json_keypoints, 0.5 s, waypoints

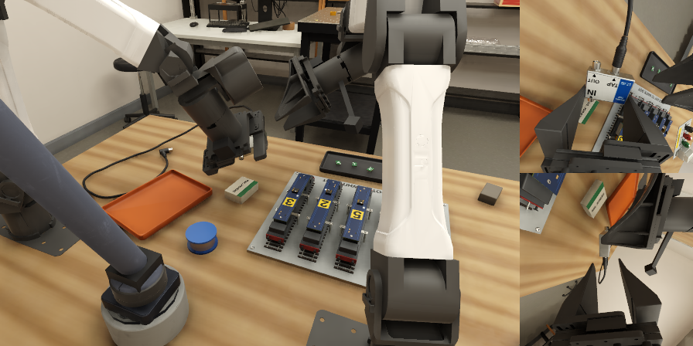R 389 -47 125, -30 81 -51, -66 21 72, 40. L 345 11 80, 47 -24 -85, 25 -89 39, 64. Camera -186 -238 393, 77 33 -54, 39 -92 -1
{"right": {"points": [424.3, -143.9, 185.5, 408.6, -53.1, 102.9, 369.0, -40.5, 146.2]}, "left": {"points": [288.2, 39.6, 182.2, 355.2, -26.5, 96.6, 334.2, 48.3, 63.9]}}

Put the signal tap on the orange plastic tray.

{"right": {"points": [425.8, -140.2, 183.2, 409.5, -47.3, 103.2, 369.3, -36.5, 146.4]}, "left": {"points": [283.7, 40.5, 182.2, 349.0, -22.7, 95.4, 332.3, 43.7, 66.3]}}
